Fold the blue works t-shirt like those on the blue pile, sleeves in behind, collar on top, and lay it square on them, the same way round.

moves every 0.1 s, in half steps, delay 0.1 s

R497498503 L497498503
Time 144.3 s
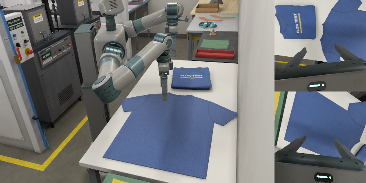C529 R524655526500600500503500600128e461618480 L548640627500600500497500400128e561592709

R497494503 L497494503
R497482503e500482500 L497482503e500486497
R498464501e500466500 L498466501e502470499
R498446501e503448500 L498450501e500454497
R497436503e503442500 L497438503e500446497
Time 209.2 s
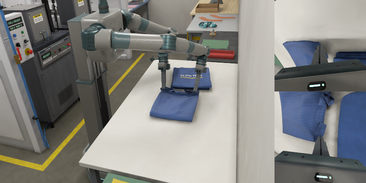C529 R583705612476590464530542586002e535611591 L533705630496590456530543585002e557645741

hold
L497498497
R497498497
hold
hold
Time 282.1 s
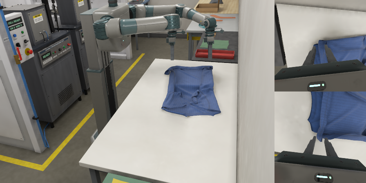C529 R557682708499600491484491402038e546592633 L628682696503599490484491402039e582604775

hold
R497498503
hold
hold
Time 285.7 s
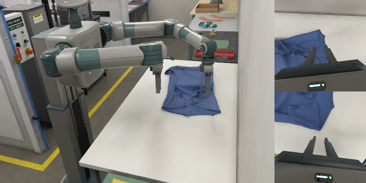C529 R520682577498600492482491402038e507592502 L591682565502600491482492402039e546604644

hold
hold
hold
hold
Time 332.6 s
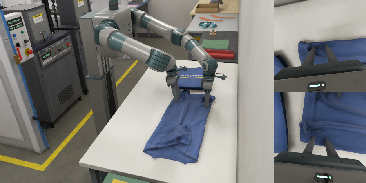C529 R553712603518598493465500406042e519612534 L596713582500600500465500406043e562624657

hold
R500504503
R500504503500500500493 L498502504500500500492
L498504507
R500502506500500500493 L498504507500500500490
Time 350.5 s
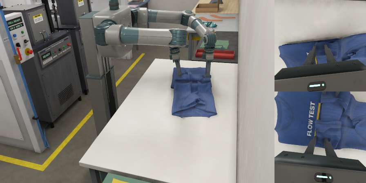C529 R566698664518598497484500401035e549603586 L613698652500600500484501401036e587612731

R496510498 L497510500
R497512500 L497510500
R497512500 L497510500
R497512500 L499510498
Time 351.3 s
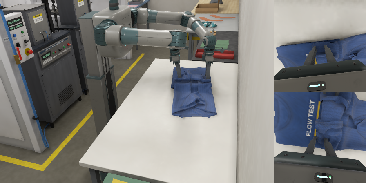C529 R566700663518598496484499401035e549605587 L613700652500600500484500401036e587613731

hold
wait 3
L499502498
R497502500
hold
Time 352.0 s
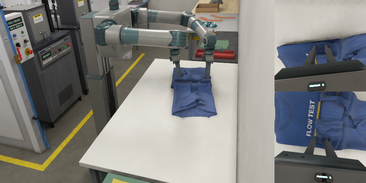C529 R566700663518598497484499401035e549605586 L613700652500600500484500401036e587613731

R499502498500500500493 L497502500500500500492
R497502497 L496502498
R498502494500500500495 L497504497500500500490
R496502493
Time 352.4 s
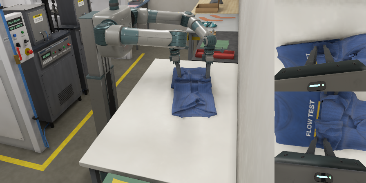C529 R566700663518598496484499401024e549605586 L613700652500600500484500401025e587613731

R498502491502500499495 L497502497500500500494
R498502491 L497502497
R498502491502500499494 L496502495500500500495
R496502490 L496502495
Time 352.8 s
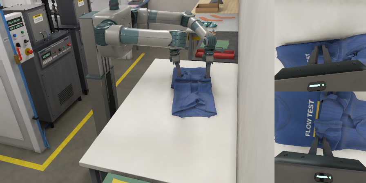C529 R566701662519598497484500401014e548605585 L613701652500600500484500401014e587614731

R496502490500500500495 L496502495500500500495
R498502489 L496504495
R498502489500500500496 L497504497502500499497
R498502489 L497502497
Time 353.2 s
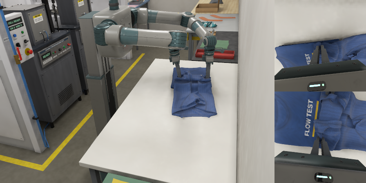C529 R565701661519598497485500401008e548605584 L613701651500600500484500401004e587614730

R498502489 L497502497
R498504489 L496502495500500500500
R496504490
L497504497
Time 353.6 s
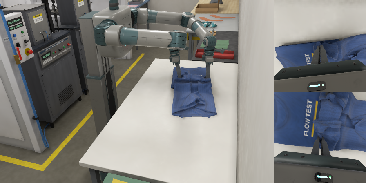C529 R565701660519598497485500401008e548605583 L613701651500600500484500401004e587614730

hold
R498502494
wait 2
R499494498 L497492503
R498486504 L497482505
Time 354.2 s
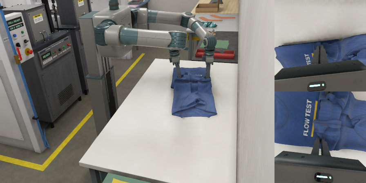C529 R565700660519598497485500401008e548605582 L613701651500600500484500401004e587614730

R499478511498502501500 L498474513
R499476520 L496472517
R500478527 L498476523
R499486530 L498482525
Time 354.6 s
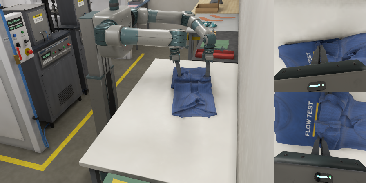C529 R566697663518598496484499401007e548603585 L613697654500600500484500401003e587611733

R501490534 L498490531
R500494540 L499492535
R501494544 L499494538
R500496545 L500494543
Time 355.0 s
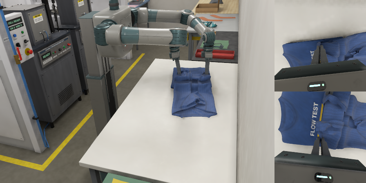C529 R566696670518598496484499401007e550603592 L613696660500600500484500401003e587610739

R500496545 L500496543
R500498545 L500496543
R500496543 L500498540
R500496540e503502537 L500498537
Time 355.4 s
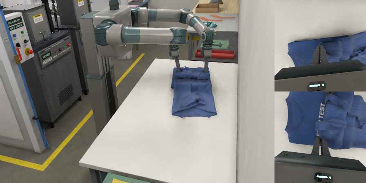C529 R566696678518598496484499401007e551604599 L614695667500600500484500401003e586610746

R500496537e503498537 L499498533
R499498533 L499498530
R497500521 L499498520
R498498510
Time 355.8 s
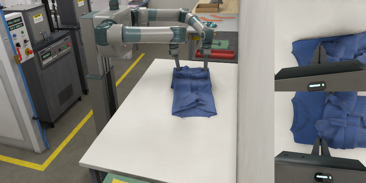C529 R567696684518598496484499401007e551604605 L614696673500600500484500401003e584610751

hold
hold
hold
hold
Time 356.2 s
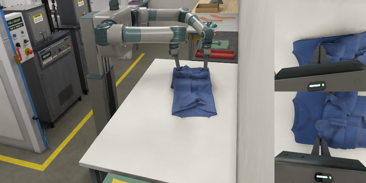C529 R567696684518598496484499401007e551604606 L614695673500600500484500401003e584610751

R499500508 L499498508
R499500517 L499500517
R501502526 L501502526
R502502530 L501502531
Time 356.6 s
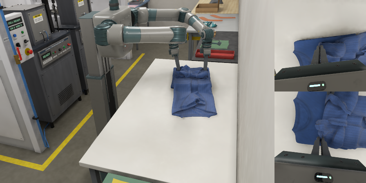C529 R567696686518598496484499401007e551605608 L614696675500600500484500401003e584610753

R503502534 L503502537
R503504540 L503504540
R504504544 L504504541
R505504546 L505504546
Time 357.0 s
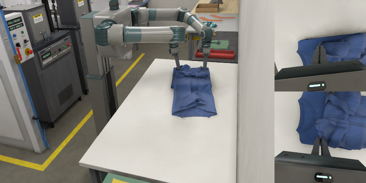C529 R568697693518598496484499401007e551606615 L615697682500600500484500401003e582610758

R505504546 L505502546
R504504544 L504504544
R503504540 L502502538
R502502536 L502502536
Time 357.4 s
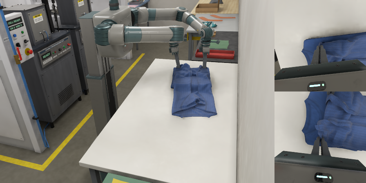C529 R569698702518598496484499401007e550608623 L616698691500600500484500401003e580610764

R501502528 L502502530
R500502524e494518521 L501502526
R500500516e495518510 L500500516
L498498507
